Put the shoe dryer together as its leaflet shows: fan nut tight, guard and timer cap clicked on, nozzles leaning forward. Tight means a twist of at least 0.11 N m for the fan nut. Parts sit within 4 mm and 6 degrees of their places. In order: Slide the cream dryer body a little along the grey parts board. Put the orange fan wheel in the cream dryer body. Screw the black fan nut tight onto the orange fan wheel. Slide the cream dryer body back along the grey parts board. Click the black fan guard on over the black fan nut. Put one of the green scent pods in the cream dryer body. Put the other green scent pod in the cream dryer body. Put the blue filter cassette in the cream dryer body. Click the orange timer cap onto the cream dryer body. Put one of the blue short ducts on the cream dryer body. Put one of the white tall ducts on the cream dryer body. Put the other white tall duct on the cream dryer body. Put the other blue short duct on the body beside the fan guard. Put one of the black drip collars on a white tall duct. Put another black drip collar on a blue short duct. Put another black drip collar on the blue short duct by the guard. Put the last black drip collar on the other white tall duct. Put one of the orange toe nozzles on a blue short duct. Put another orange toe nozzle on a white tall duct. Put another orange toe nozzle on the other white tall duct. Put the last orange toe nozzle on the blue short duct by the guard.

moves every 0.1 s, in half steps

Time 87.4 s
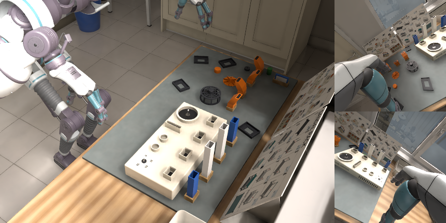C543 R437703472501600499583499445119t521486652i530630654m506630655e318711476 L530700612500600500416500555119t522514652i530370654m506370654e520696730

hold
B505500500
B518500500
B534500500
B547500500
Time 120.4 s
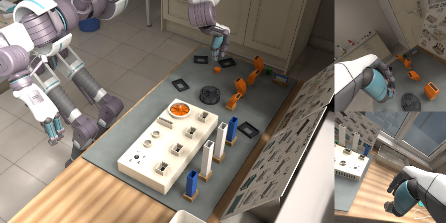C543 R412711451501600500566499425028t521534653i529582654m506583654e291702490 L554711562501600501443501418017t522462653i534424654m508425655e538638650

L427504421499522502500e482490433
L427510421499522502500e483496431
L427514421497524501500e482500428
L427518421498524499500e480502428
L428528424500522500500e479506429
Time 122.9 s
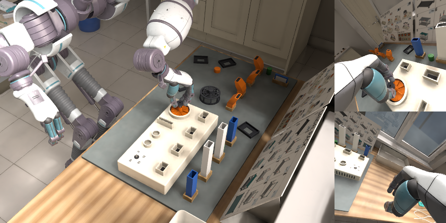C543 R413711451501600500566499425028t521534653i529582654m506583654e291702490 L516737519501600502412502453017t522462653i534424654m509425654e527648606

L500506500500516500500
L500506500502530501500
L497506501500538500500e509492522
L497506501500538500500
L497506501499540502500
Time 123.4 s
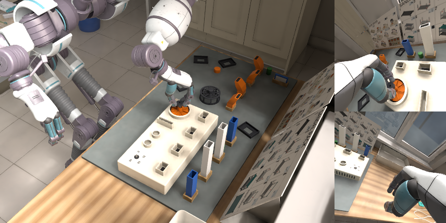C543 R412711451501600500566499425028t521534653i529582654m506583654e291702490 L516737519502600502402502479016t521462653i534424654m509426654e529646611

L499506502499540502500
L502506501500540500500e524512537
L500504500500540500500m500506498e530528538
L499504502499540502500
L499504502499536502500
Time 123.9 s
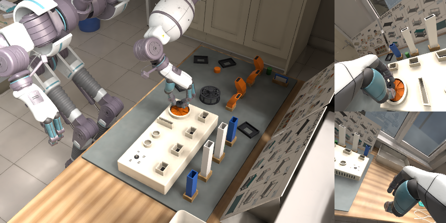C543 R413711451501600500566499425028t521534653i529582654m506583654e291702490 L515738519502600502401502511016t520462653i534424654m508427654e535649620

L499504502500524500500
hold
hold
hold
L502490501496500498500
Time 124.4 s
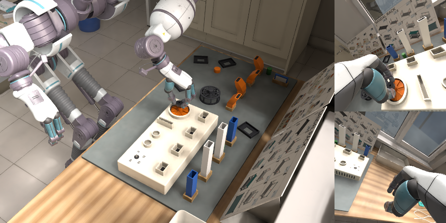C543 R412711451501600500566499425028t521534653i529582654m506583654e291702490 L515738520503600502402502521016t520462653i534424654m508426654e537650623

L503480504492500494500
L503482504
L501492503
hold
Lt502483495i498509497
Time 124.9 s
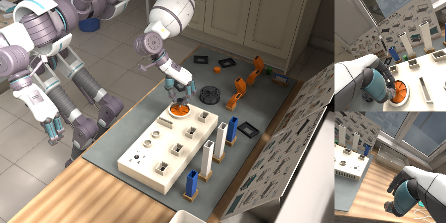C543 R413711451501600500566499425028t521534653i529582654m506583654e291702490 L516735520506600498402506521016t520462653i534424654m509426654e537648625

hold
L500504500503500499500
L501510498
L501514498503500499500
L500512500
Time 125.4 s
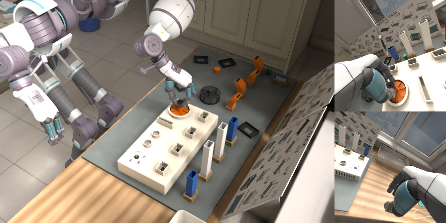C543 R413711451501600500566499425028t521534653i529582654m506583654e291702490 L516737520506600500403506521016t521462653i534424654m509426654e537649624

L500510500
L500510500
L500510500e499500497
L500510500498502499500e498498499
L500506500498516499500
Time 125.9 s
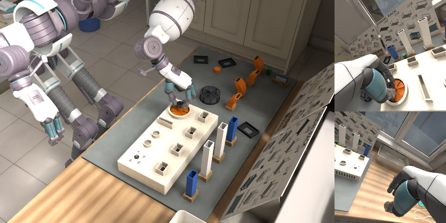C543 R413711451501600500566499425028t521534653i529582654m506583654e291702490 L516739520507600499403507523016t521462653i533424654m508426654e537650623

L500502500500530500500
L500502500500538500500
L500502500500540500500e515504541
L500502500500540500500
L500502500500540500500
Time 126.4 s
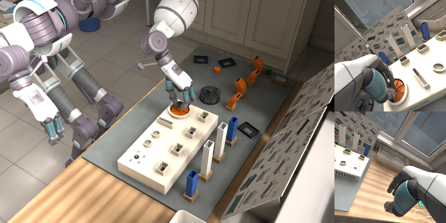C543 R413711451501600500566499425028t521534653i529582654m506583654e291702490 L516739520507600498416507554016t521462653i533424654m508426654e540650632

L500502500499538502500e514510543
L498502499499538502500
L498502499497540501500
L498502499497538501500e513512542
L498502499499524502500
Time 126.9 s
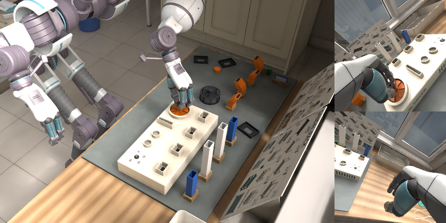C543 R413711451501600500566499425028t521534653i529582654m506583654e291702490 L516739520506600495438507578016t521462653i533424654m508426654e544653644

hold
hold
Lt503483495i498510497
L499502497t502487497i499508498m500505498
L504498491504500506500t501496499i500503499m500502499
L513494484508500511500t500501500i500499500m500499500
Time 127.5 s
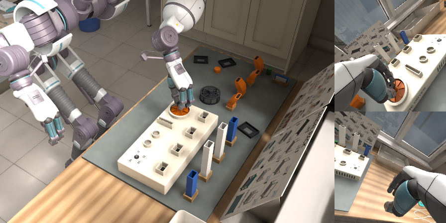C543 R413711451501600500566499425028t521534653i529582654m506583654e291702490 L517739520504600497439505579017t521463654i534425654m508427654e544653645

L529494487506496510500
L545494495503490504500t500497499i500497500m500498500e501498507
L552496490500488500500t500494498i500498500m500498500e498496499
L545496473500488500500t500492498i500496500m500496500
L522500455500488500500t503497499i500493501m500491501
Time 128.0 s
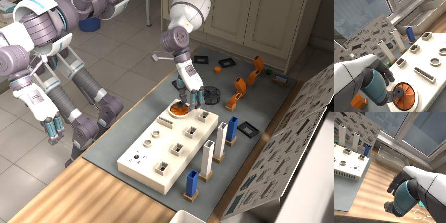C543 R413711452501600500566499425028t521534653i529582654m506583654e291702490 L526738517500600500434500575024t518468653i533422654m508424654e544653643

L496500449500488500500t503504500i500490501m500489501
L471502463500488500500t502506500i500492500m500490500
L457500483499488497500t501506500e485488459
L456500512499488497500t501506501e487480480
L463500533500490500500t500508501
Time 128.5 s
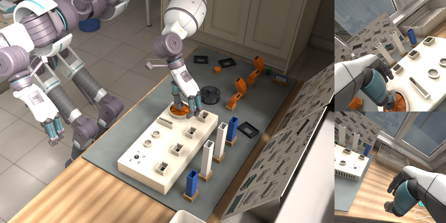C543 R413711451501600500566500425028t521534653i529582654m506583654e291702490 L519738510500600500427500568036t522468652i533412654m509411654e541652633

L482500545500490500500t499508501
L505500547500488500500t498506500
L527500540500488500500t499501500
L540500527502490501500t499498500e505496530
L546500503502490501500e502498510
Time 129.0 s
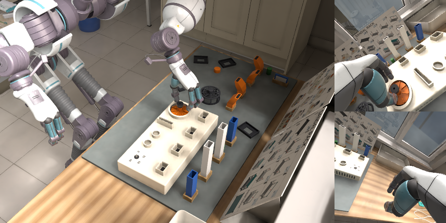C543 R413711451501600500566499425028t521534653i529582654m506583654e291702490 L522738520500600499421500561044t521476653i533412654m509411654e542651640

L543500481500488500500t500497500m501500501e498500490
L528502462500488500500t501496500
L508502453500490500500t503494499
L480500454501490498500t505495500
L457502470501488498500t507499500
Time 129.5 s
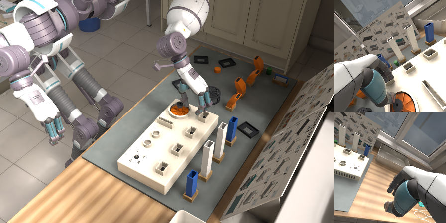C543 R413711451501600500566500425028t521534653i529582654m506583654e291702490 L527738513499600500415500553036t519468652i533412654m509411655e541652633

L448500496500488500500t505503501e484488465
L456500521500488500500t502504501e491484491
L474500538498488499500t499504500e497486510
L493502546500490500500t497503500
L516502544502490501500t497502500
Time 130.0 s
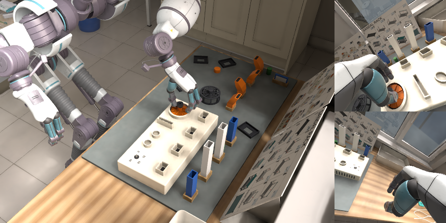C543 R412711451501600500566499425028t521534653i529582654m506583654e291702490 L518738517500600499410501544041t524473653i533412654m510411655e539649631

L534500535502490501500
L547500514500488500500t498499500
L548502493500488500500t498497500e502502501
L538502470500490500500t500495500e494500477
L518502455501490498500
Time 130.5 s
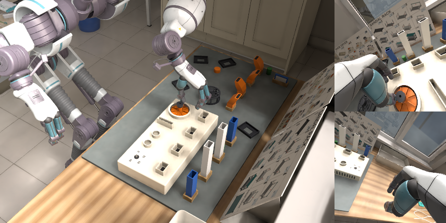C543 R413711451501600500566499425028t521534653i529582654m506583654e291702490 L528738520499600499406500535043t517475653i533412654m510411655e540649634

L490500453501488498500t504496500
L466500461500488500500t505499500
L452500485500490500500t505503500
L453502510500490500500t503506501e487488478
L463500533500490500500t501508501
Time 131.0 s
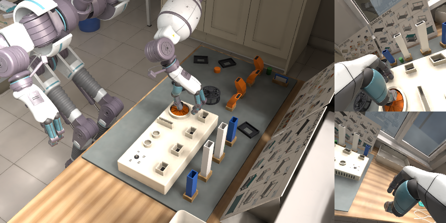C543 R413711451501600500566500425028t521534653i529582654m506583654e291702490 L522738513500600499404500527035t524467652i533412654m510411655e537649623

L479500546500490500500t498507501
L505502547500490500500t498504500
L525502539502488501500t497502500
L540500522502488501500t498499500e506496523
L547500504502490501500
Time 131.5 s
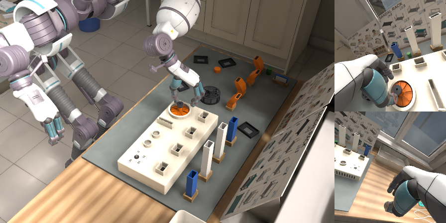C543 R413711451501600500566499425028t521534653i529582654m506583654e291702490 L523739524500600499401500516045t521477654i533412654m510411655e538648630

L541500480500490500500t500495499
L529500461500488500500t502494499
L502500452501488498500t503494500
L476502454501490498500t505498501e478500442
L455500473501490498500t505502501e478494454
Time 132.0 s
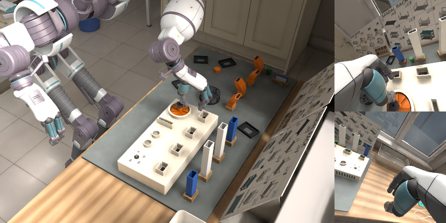C543 R413711451501600500566499425028t521534653i529582654m506583654e291702490 L529739517500600500400500507036t519468652i533412654m510411655e536650622

L448500496498488499500t504506501e484492470
L455500522500488500500t501509501e492492489
L471500539500490500500t498508501e499492506
L495500547500490500500t497505500e508494524
L513500545500490500500t496502500e512498530
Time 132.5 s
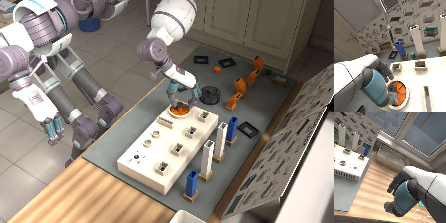C543 R412711451501600500566499425028t521534653i529582654m506583654e291702490 L519739520500600499400500498042t525475654i533412654m510411655e535648621

L533502532502490501500t497500500e511500528
L544502515502490501500t498497500
L546500489500488500500t499496500
L536500469500488500500t502495500
L512500454500490500500
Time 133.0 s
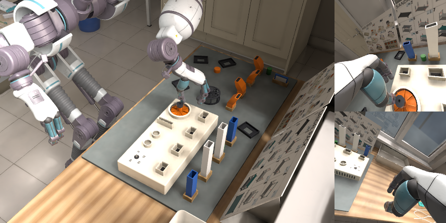C543 R413711451501600500566499425028t521534653i529582654m506583654e291702490 L528739525500600499401500488043t517475653i533412654m510411655e537649624

L487500451500490500500t506499500e479504447
L462500463500488500500t505502500e474498445
L450502484501488498500t504506500
L450500511501490498500t501508501
L462500532500490500500t498508501
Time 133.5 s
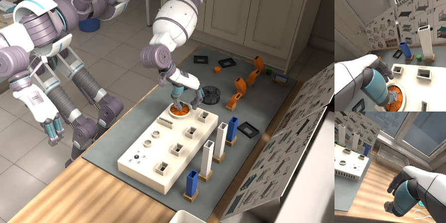C543 R412711451501600500566500425028t521534653i529582654m506583654e291702490 L521739517500600500403500477039t525471653i533412654m510411655e532649613

L484500546499490502500t497505501
L503500548500490500500e510490530
L524500537500490500500t498499500
L540500522500488500500t499497500
L545502500502488501500t500495499
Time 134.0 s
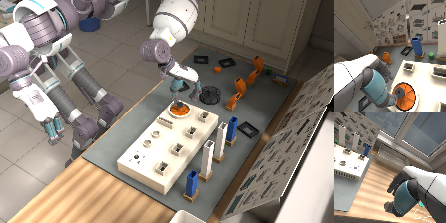C543 R413711451501600500566499425028t521534653i529582654m506583654e291702490 L522739527500600499405500469046t521478654i533412654m510411655e535649620

L544502479502490501500t501494499
L523502458500490500500t504494499
L501502449500488500500t508497500e478506449
L472502457501488498500t508501501
L454500475501488498500t505505502
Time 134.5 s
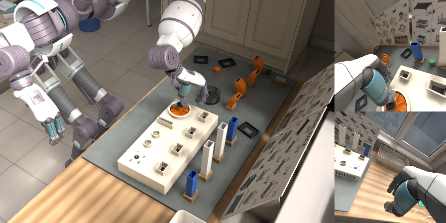C543 R413711451501600500566500425028t521534653i529582654m506583654e291702490 L527739520500600500409500459034t523466652i533412654m510411655e532651613

L449500499500490500500t501508502
L454502517500490500500t498508501
L464506513t497505501
L474508498t496502500
L486508493t497499500
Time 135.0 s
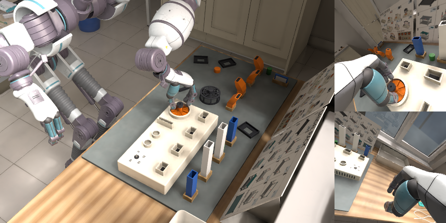C543 R413711451501600500566499425028t521534653i529582654m506583654e291702490 L516740520500600499412500453043t523475654i533412654m510411655e530651609

hold
hold
hold
L509494504
L517490511e504488515
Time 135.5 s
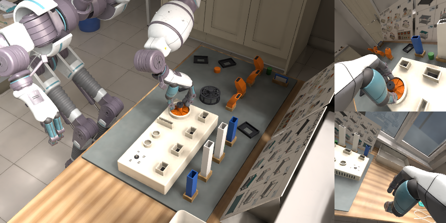C543 R413711451501600500566499425028t521534653i529582654m506583654e291702490 L516740520500600500412500453042t522474654i533412654m510411655e530652608

L514492525e509486527
L509496540e515490537
L520500541e518494540
L538500530t500497499
L548500506
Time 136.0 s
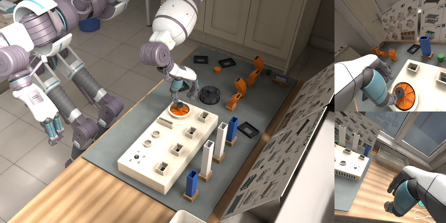C543 R412711451501600500566499425028t521534653i529582654m506583654e291702490 L520739528500600500411500453044t520476654i533412654m510411655e534649617

L547500481t502495499
L529502459
L506502447t506500500
L478502451t505503501e478500455
L458502468t504506501
